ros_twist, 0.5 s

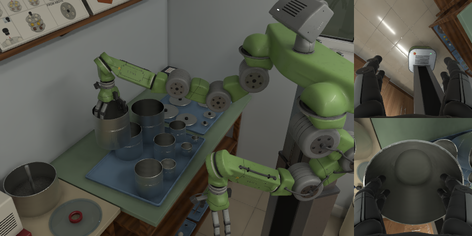R 628 -434 321, 0 0 -100, -81 -58 -1, 116, tips 18 -66 147, 18 66 147, -18 64 147, -18 -63 148. L 355 158 228, 0 0 -100, 0 -100 0, 126, tips 18 74 147, 18 -74 147, -18 -74 147, -18 74 147. Base. Camera 696 875 1177, -23 -80 -56, -96 27 1

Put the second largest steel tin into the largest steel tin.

right_twist: {linear: {x: -0.161, y: -0.177, z: 0.041}, angular: {x: 0.00, y: 0.01, z: -0.40}}
right_gripper: {position: 0.126}
right_thumb: {thumb_x: 0.000, thumb_y: 0.000, thumb_z: 0.000}
right_index: {index_x: 0.000, index_y: 0.000, index_z: 0.000}
right_middle: {middle_x: 0.000, middle_y: 0.000, middle_z: 0.000}
right_ring: {ring_x: 0.000, ring_y: 0.000, ring_z: 0.000}
left_twist: {linear: {x: -0.001, y: 0.000, z: 0.000}, angular: {x: 0.00, y: 0.00, z: 0.00}}
left_gripper: {position: 0.126}
left_thumb: {thumb_x: 0.000, thumb_y: 0.000, thumb_z: 0.000}
left_index: {index_x: 0.000, index_y: 0.000, index_z: 0.000}
left_middle: {middle_x: 0.000, middle_y: 0.000, middle_z: 0.000}
left_ring: {ring_x: 0.000, ring_y: 0.000, ring_z: 0.000}
cmd_vel: {linear: {x: 0.000, y: 0.000}, angular: {z: 0.000}}
